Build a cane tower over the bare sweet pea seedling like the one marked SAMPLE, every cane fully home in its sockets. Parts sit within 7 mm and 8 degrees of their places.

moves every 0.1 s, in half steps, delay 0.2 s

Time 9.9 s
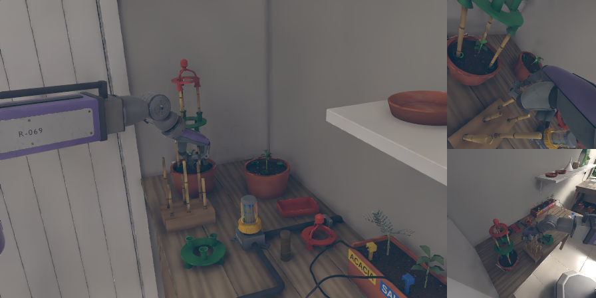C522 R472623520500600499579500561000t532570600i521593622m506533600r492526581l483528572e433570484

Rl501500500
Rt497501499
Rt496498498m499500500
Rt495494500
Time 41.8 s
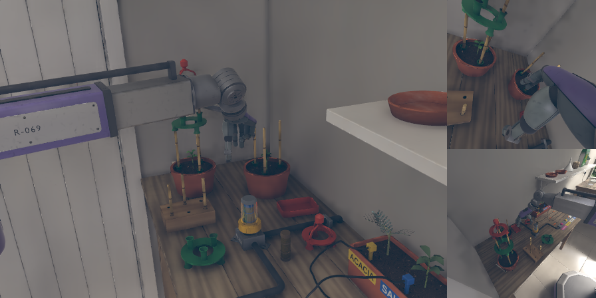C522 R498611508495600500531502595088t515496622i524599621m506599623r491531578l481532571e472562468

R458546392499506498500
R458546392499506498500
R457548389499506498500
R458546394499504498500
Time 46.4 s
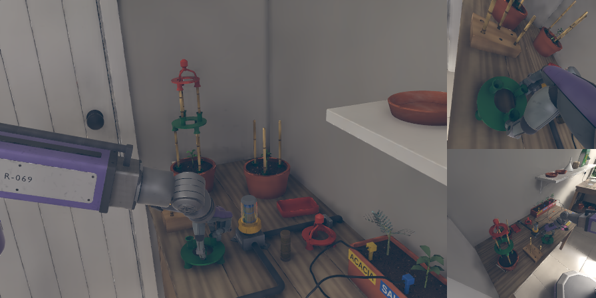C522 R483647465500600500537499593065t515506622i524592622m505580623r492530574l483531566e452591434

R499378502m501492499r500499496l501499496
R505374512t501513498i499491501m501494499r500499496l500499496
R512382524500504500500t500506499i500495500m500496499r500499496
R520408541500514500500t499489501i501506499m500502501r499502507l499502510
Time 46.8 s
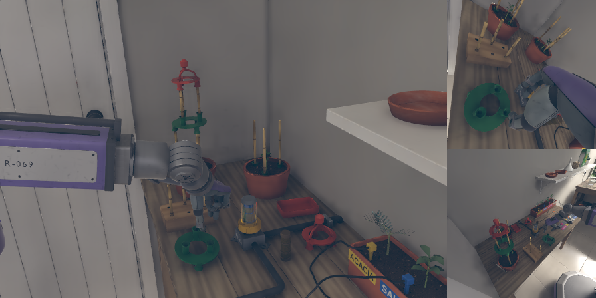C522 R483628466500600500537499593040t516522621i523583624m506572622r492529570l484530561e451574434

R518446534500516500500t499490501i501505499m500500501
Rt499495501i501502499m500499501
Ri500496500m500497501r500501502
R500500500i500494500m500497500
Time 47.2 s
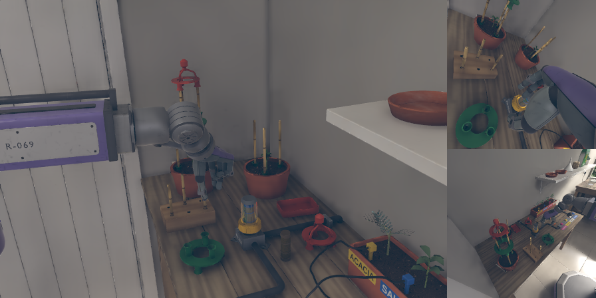C522 R486615471500600500544500590048t515515622i524585623m506571622r491531578l482532569e452564439

R500498500t500504500i500493500m500496500
Rm500495500
Rt500503500i500495500
Rt500504500i500495500m500496500
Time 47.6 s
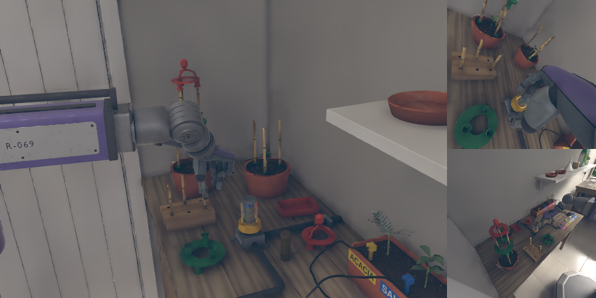C522 R486615472500600500544500590038t515519622i524578623m506566622r491532579l482532570e452564439

Rt500504500i500495500m500496500
Rt500505500i500496500m500496500
Rt500505500i500496500m500496500
Rt500505500i500496500m500496500
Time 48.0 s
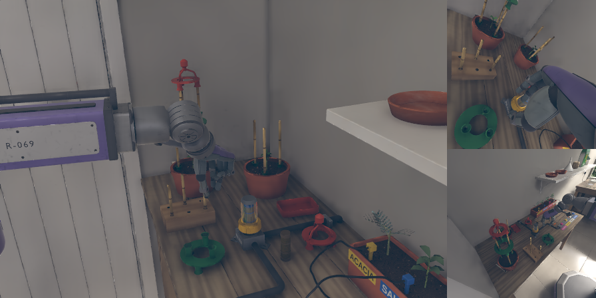C522 R486615472500600500544500590027t515524622i524572623m506561623r491532579l482532570e452564439

Rt500505500i500496500m500496500
Rt500505500i500496500m500496500
Rt500505500i500496500m500496500
Rt500505500i500496500m500496500
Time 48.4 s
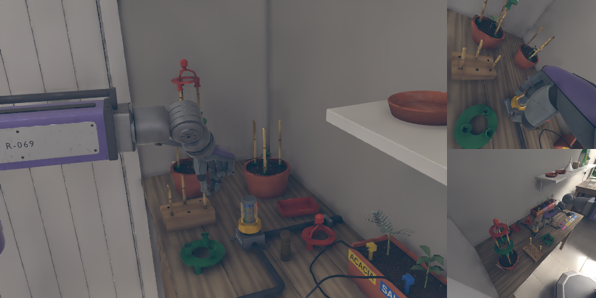C522 R486615472500600500544500590016t515530622i524567623m506556623r491532579l482532570e452564439

Rt500505500i500496500m500496500
Rt500505500i500496500
Rt499505500i500495499
Rt499505500i500496499
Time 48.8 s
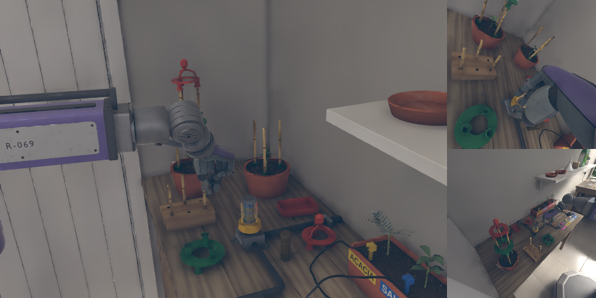C522 R486615472500600500544500590007t516535622i524563623m506552623r491532579l482532570e452564439

Rt500505500i500496499
Rt500505500i500499500
Rt500505500i500501500 B501505497
Ri500501500 B503517490
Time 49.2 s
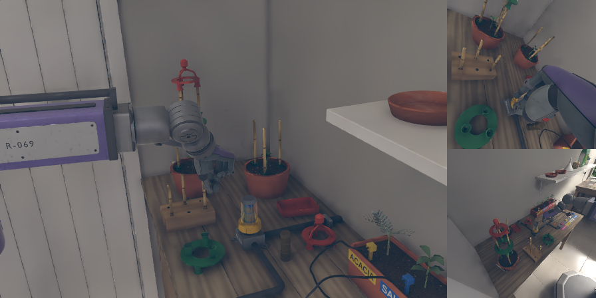C522 R486615472500600500544500590000t515540622i524558622m506551623r491532579l482532570e452564439

Ri500499500 B506532482
Ri500501500 B509546474
B511555469
Ri500499500 B511559466
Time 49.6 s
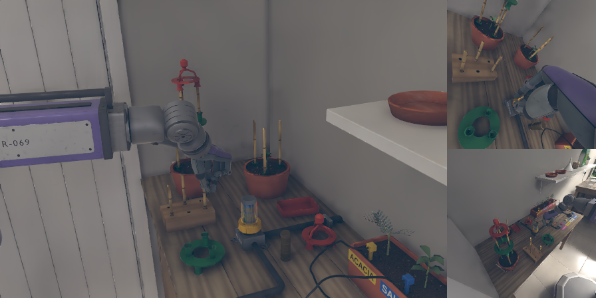C522 R482615474500600500548500587000t515543623i524559622m506552623r491532579l482532570e446564444

Ri500495499 B511558466
B511552469
R501500498i500495499 B509543475
Rt500504498i499499499m500498499 B506530483
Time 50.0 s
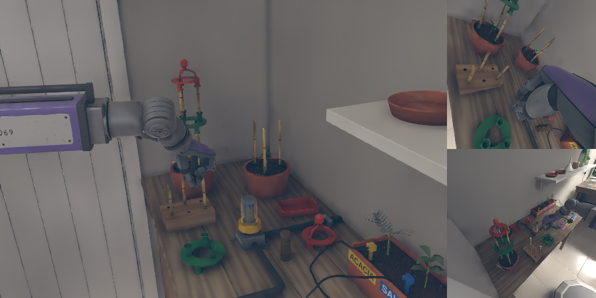C522 R473615482501600500557500582000t515543623i524555621m506552623r491532579l482532570e436564454

Rt501510496i499497499m500495498r500499497l500500498 B502516491
Rt501512495i499496499m500493497r500499496l501499496
Rt500505498i500499500m500497499l502499496
Rr500499496l502499496
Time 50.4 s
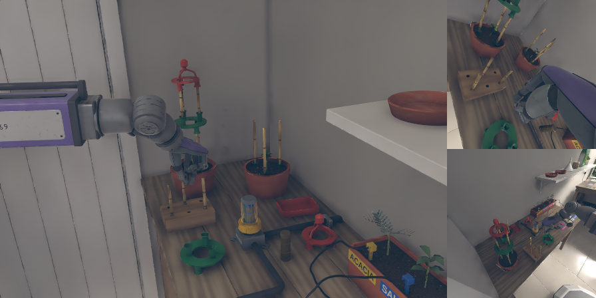C522 R471615484501600500559500581000t516545622i523554621m507552623r491531577l482532568e432564457

Rr500499496l501500497
Rr500499496
Rr500499496
hold
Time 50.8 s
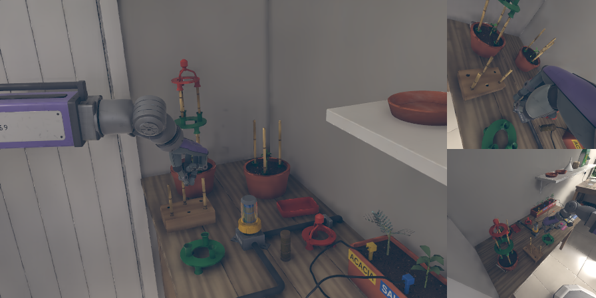C522 R471615483500600500559500581000t516544622i524554621m507552623r492530572l483531564e432564457

Rr500500497
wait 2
R505518481500504500500t500501499i500501500m499500499r500500499
R511540459500506500500t499485503i502515503m500516503r500500502l500500502
R516558440500510500500t499463502i501534502m501536502r500501503l500500504
R515564436500510500500t499454500i502540500m500543500l500500505
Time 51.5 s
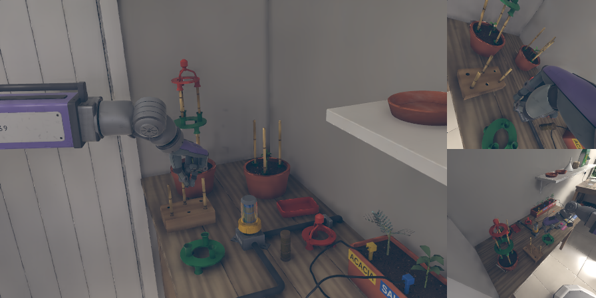C522 R472619480500600500561500579000t515542622i524557622m506555623r492530572l483531563e433567455

R515558442500510500500t500464498i499530498r500501503l500500504
R513550452500508500500t500481497i498515497m499517497r499501503
R508528469t502493498l500501502
R502512486r500500502l500501502
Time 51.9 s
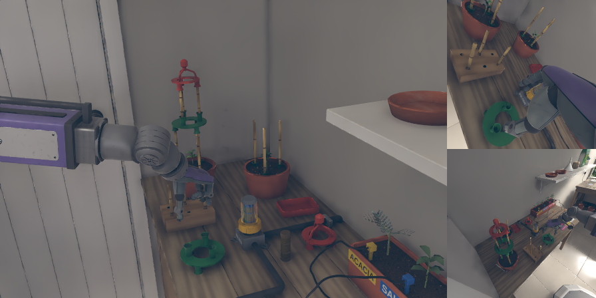C522 R475630470500600501565499576084t515498623i525596621m506597624r492531576l483531568e435576447

Rr500500501
Rt499500500l500501502
hold
R500514500
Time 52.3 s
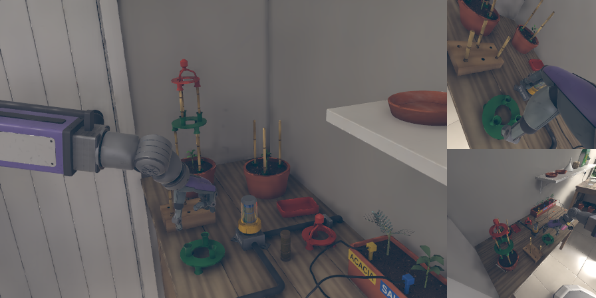C522 R475632468500600501566499575088t516496622i523598621m506599623r491531578l482531569e435577446

R500544500498502501500
R498568499
R498576501
R498568499
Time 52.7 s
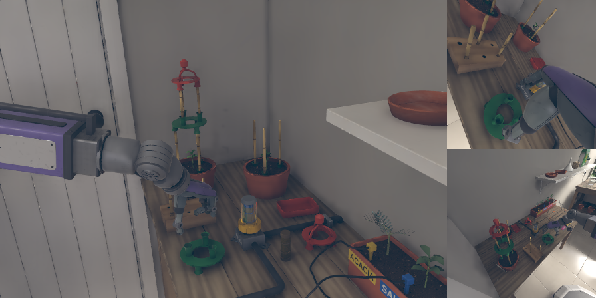C522 R475638468499600500567501575087t515496622i523598621m506599623r491531579l482532570e435583446

R500554500
R500536500
R500518500
hold
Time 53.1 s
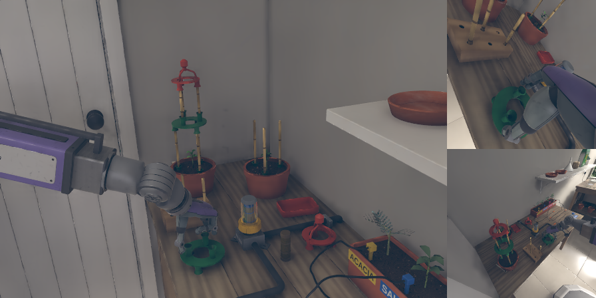C522 R475649468500600500567501575087t515496622i523598621m506599623r491531579l482532570e436592446

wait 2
Rt500503500i500497501m500497500
Rt500505500i500495501m500495500
hold
Rt500505500i500496501m500495500
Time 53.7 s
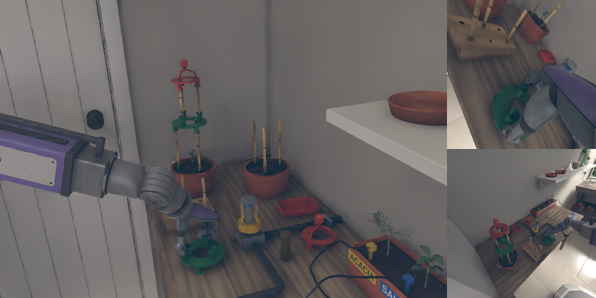C522 R475650468500600499567501575083t515498622i523596622m506597623r491531579l482532570e436592446

Rt500504500i500497501m500495500
Rt499504500i500494501m500495500
Rt499499500i500501500m500495500
Rm500495500
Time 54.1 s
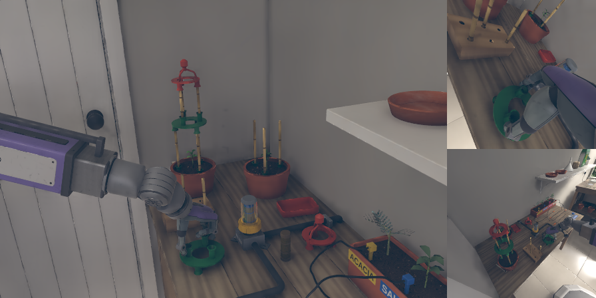C522 R475650468500600499567501575074t515502622i523592622m506591623r491531579l482532570e436592446

Rt500499500m500495500
Rm500495500
Rm500495500
Rm500495500
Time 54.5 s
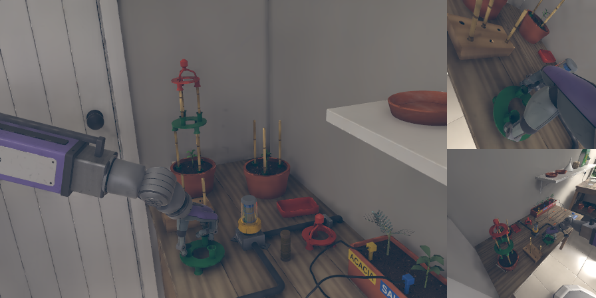C522 R475650468500600499567501575073t515501622i523594622m506585623r491531579l482532570e436592446

Rm500495500
Rm500495500
Rm500495500
Rm501495500
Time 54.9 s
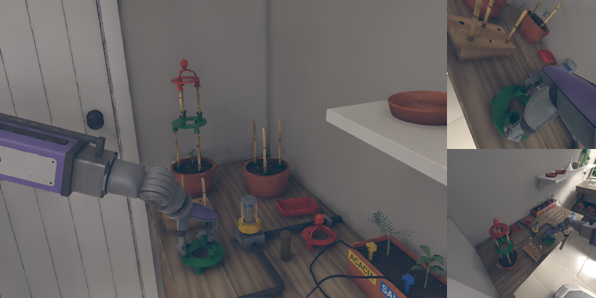C522 R475650468500600499567501575071t515501622i523594622m506580623r491531579l482532570e436592446

Rm501494500
Rm500494500
Rm500494500
Rm500494500
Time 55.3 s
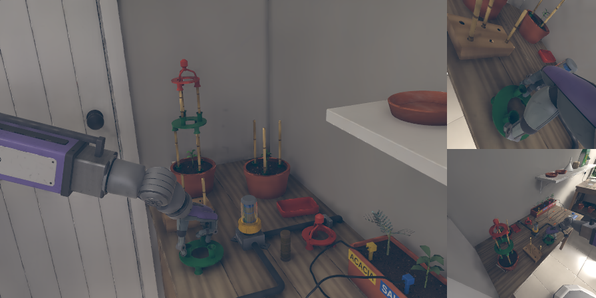C522 R475650468500600499567501575068t515500622i524594622m507574623r491531579l482532570e436592446

Rm500494499
Rm500494499
Rm500494500
hold
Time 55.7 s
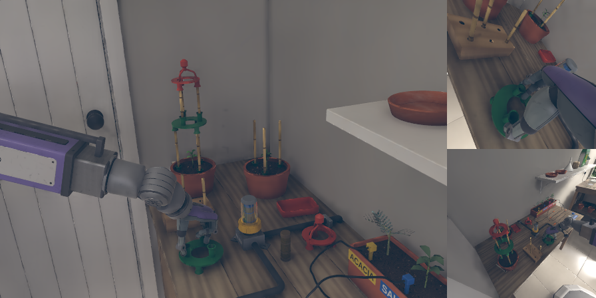C522 R475650468500600499567501575065t515500622i524594622m506567623r491531579l482532570e436592446

Rm500495500
Rm500494500
Rm500494500
Rm500495500
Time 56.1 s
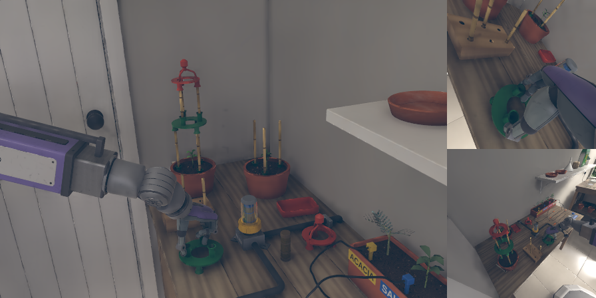C522 R475650468500600499567501575061t515500622i523594622m506560623r491531579l482532570e436592446

Rm500495500
Rm500494500
Rt500502500i500499500m500499499
Rt500508500i500496501m500498498r500499498l500500499
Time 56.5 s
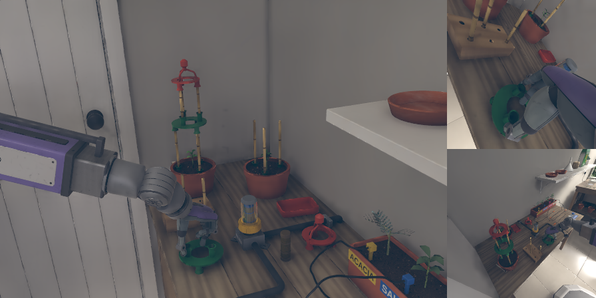C522 R475650468500600499567501575058t515500622i523594622m506554623r491531579l482532570e436592446

Rt501514500i500493501m499496497r500499496l501499497
Rt501516500i500491501m499494497l502499496
R498480499t501512500i499489502r500499496l502500496
R498446499t501512498i499483502m500494499r500499496l502500496
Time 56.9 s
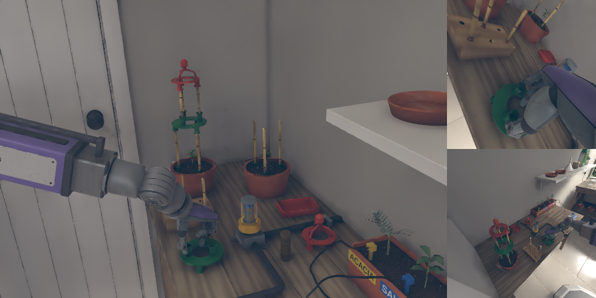C522 R475650468500600499567501575050t515508623i524595622m506550620r491531576l483531567e436592446

R500410500i499482502r500499496l501499496
R500386500t501514497i500487500r500499496l501499496
R504376507t500510498i500494499r500499496l500499496
R508376517t499497501i500506499m501507503r500502506l498502509
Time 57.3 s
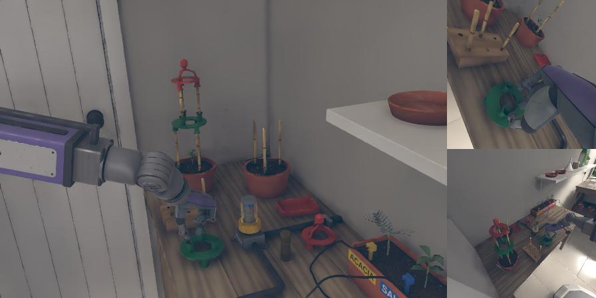C522 R475633468500600499567501575024t516522621i523577623m506544619r492529572l484530561e435581446

R510414517t499497502i500504500
Rt499499502i501500500
Rt500506500i500494500
Rt500508500
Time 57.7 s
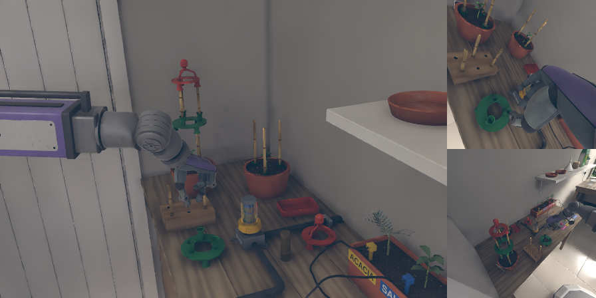C522 R476619470500600499567501575028t515522622i524579623m507551622r492531578l482532570e436567448

R500498500t500507500i500495500
Rt500505500i500496500
Rt500505500i500496500
Rt500505500i500496500
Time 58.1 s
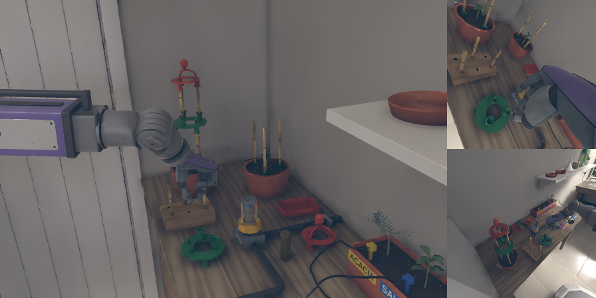C522 R476619470500600499567501575018t515529622i524574623m507551622r492532578l482532571e436567448

Rt500505500i500497500
Rt500505500i500497500
Rt500504500i500497500
Rt499504500i500496500
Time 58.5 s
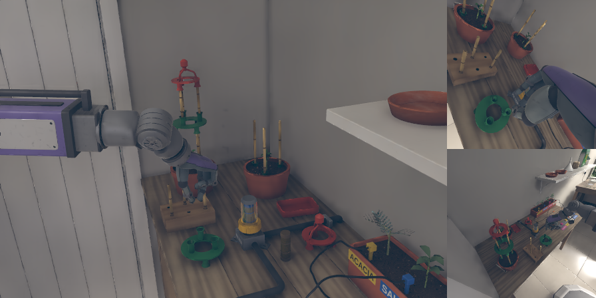C522 R476619470500600499567501575011t516535622i524570623m507551622r492532578l482532571e436567448

Rt499504500
Rt500504500i500496500
Rt500504500i500496500
R498500499t501500500i500493500m500504501
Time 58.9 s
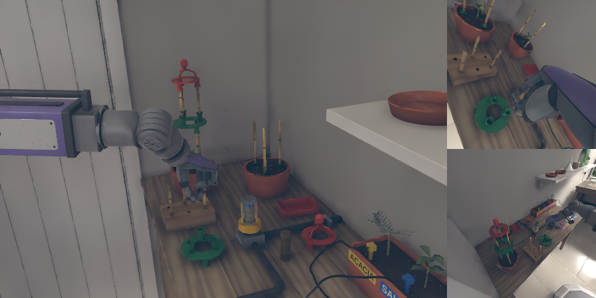C522 R476619470500600499567501575004t515539622i524565623m507551622r492532578l482532571e436567448

R496510501500490500500t500493500i500498500m500511500
R493524504500478500500t500489500i500503500m500513500
R492538508500466500500t500487500i500509501m500514500
R491546510500460500500t500487500i500511500m500512500
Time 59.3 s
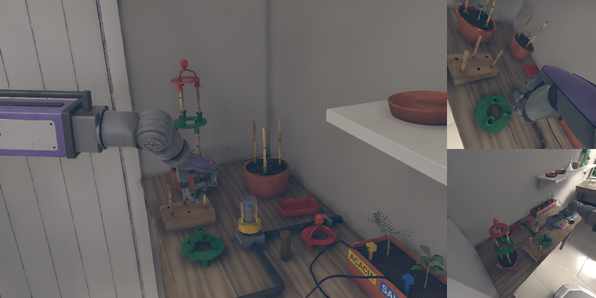C522 R476621471500600499562501578011t515535622i524562623m507560623r492532578l482532571e437569448

R489546510502458501500t500488500i500511500m500512500
R489540510502462499500t500488500i500511499m500512500
R492526506502474501500t500488500i500511499m500512500
R497512503500488500500t500488500i500512500m500511500
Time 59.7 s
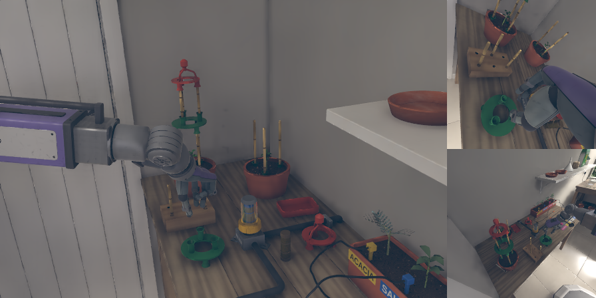C522 R474630473500600500540500592039t515521622i524575623m507575623r492532578l482532571e442576447

Rt500488500i500512500m500511500
Rt500488500i500511499m500511500
Rt500488500i500511498m500512500
R498500499t500490500i500509498m500510500
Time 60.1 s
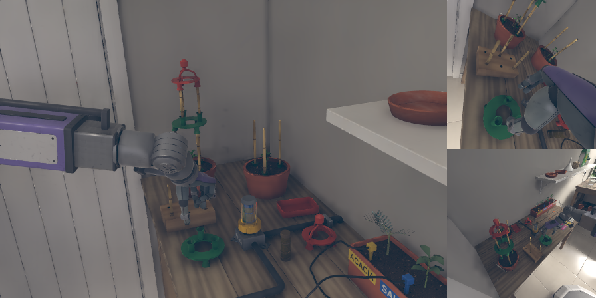C522 R474631473500600500535500594068t515506622i524589623m507589623r492532578l482532571e443577447

R498522499
R499552498
R499572498
R499576498
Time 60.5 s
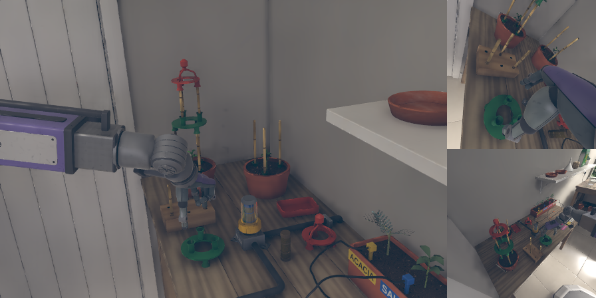C522 R474637473500600500535500594087t515496622i524598621m507599623r492532578l482532571e443581447

R500564500
R500552500
R500532500
hold
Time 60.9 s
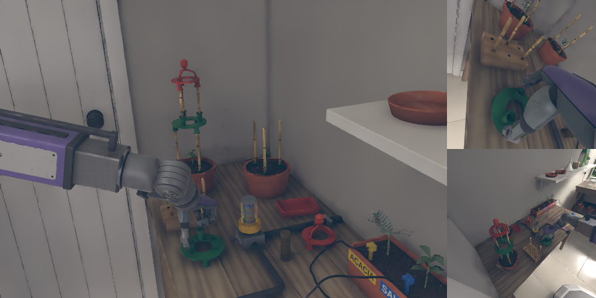C522 R474648473500600500535500594087t515496622i524598621m507599623r492532578l482532571e443591447

R498502499
hold
hold
Rt500501500i500498501m500498500
Rt500505500i500495502m500495500
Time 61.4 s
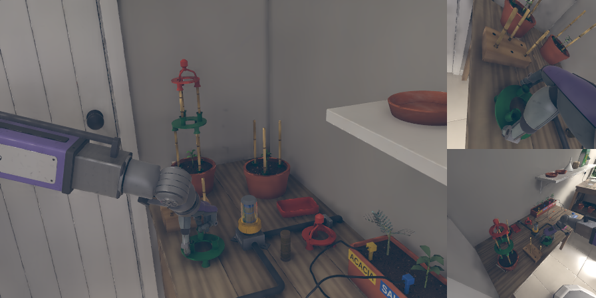C522 R473650473500600500535500594087t515496622i524598621m507599623r492532578l482532571e443593447

Rt500508500i500491502m500491500
Rt500510500i500495501m500490500
Rt500504500i500495501m500496500
Rt500499500i500499500
Rt500505500i500495501m500498500r500499498l501500499
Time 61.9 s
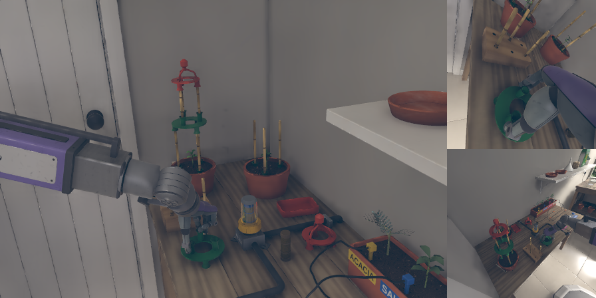C522 R474650473500600500535500594073t515502622i524591622m507590623r492532578l482532571e443593447

Rt501514500i499493501m499494500r500499496l502499496
Rt501519499i499491501m499492499
Ri499491501r500499496l502499496
Rt501519498i499487501m500491499r500499496l502499496
Rr500499496l501499496
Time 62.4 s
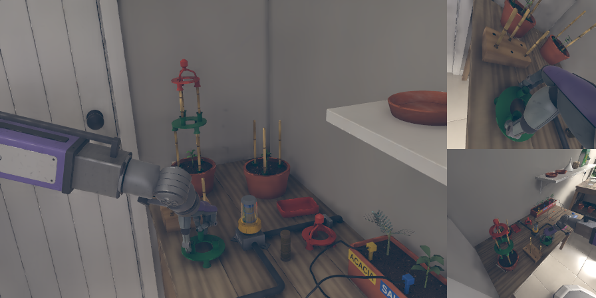C522 R473650473500600500535500594067t515506622i524590623m506587623r492530575l483531566e443593447

Rm501491499r500499496l501499496
R500498500t501517499i499490501m501493499r500499496l501500496
R500474500t500514499i499492500m501494499r500499496
R499442502500502500500t500512500i499493501m501495500r500499496
R502408509500504500500t500511500r500499496l500500498
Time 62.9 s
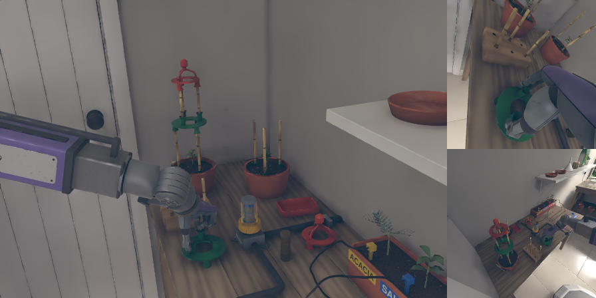C522 R474650473500600500535500594067t515505622i524589623m506586623r492529570l484530561e443592447

R505390520500508500500t500509500i499495501m500497500r500499496
R513386538500510500500l500501499
R518396557500510500500t501513499i498493500m500496499r500500497
R527410577500510500500t501515499i498492501m500494499l500501500
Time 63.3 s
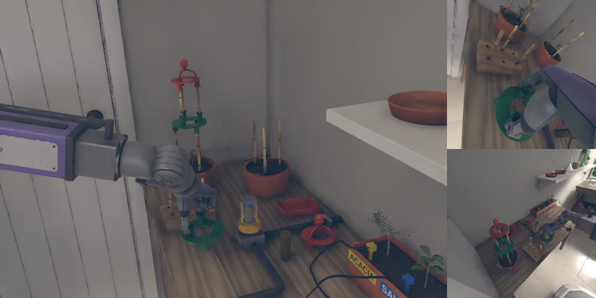C522 R474633475500600500538500592068t515504622i524589623m506586623r492528567l484530558e442577450

R532422591502512501500
R536434600502512499500t501512500i499493501m501495500r500501498
R537442603502512499500t501511500m501496500
R541446604501510498500t501515499i499491501m501494499r499501498
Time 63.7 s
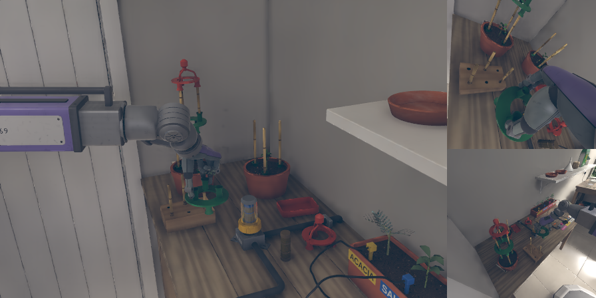C522 R479617490499600500545501589067t515505622i524589623m506586623r492528565l483531557e446564463

R545444603500510500500t501516499l501500500
R550444602502510501500
R553444599502510499500i499492501r500500498
R556446593502510499500
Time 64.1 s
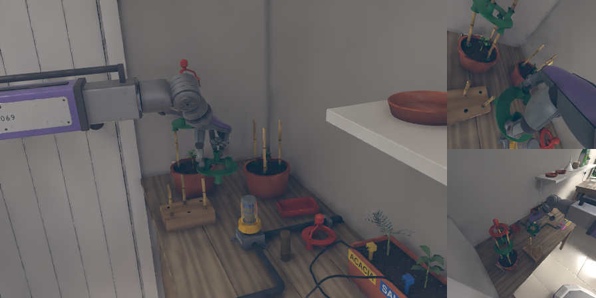C522 R488605511499600499552501586067t515505622i524588623m506586623r492529564l483531557e453556480

R558444592501510498500
R563444589500510500500
R566444586501510498500t502514499i498493500
R571444585502510499500
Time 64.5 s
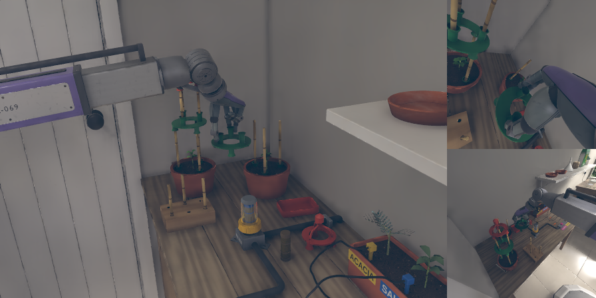C522 R498597527500600499556501583067t515505622i524588623m506586623r492529564l483531556e463547496

R571446583502510499500
R576448582501510498500
R576456580501512498500t500514499m500496500l500500501
R561486566501512498500
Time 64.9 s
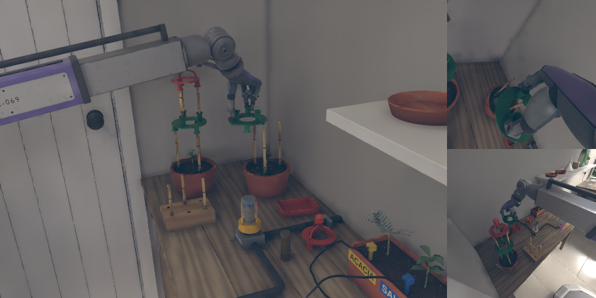C522 R511587543499600500562500579067t516505622i524588623m506586623r492529564l483531556e476539512

R542526546501510498500
R521542522502506499500
hold
R500506500500502500500t500515499m501494499
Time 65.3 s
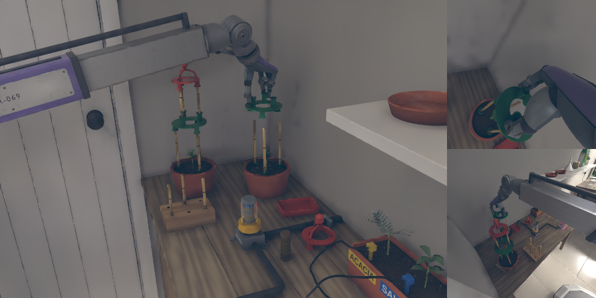C522 R522587555500600499567501574067t515505622i524588623m506586623r492529564l483531557e484540522

hold
R498498499500500500500
R499502498501500498500
R498514501499504496500
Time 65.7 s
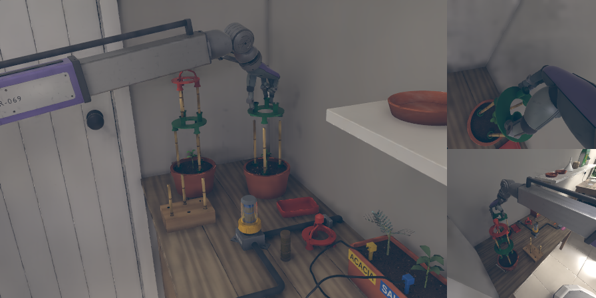C522 R523589556500600500568500573067t515505622i524588623m506586623r492529564l483531557e484541522

R497526503497506495500
R497530503497506495500
R498528499
R499530498
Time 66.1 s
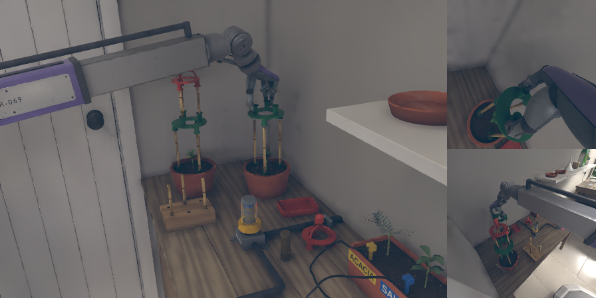C522 R523592557502600499569499572067t515505622i524588623m506586623r492529564l483531557e482545524

R499528498t501514499m501495499
hold
R499504498
hold
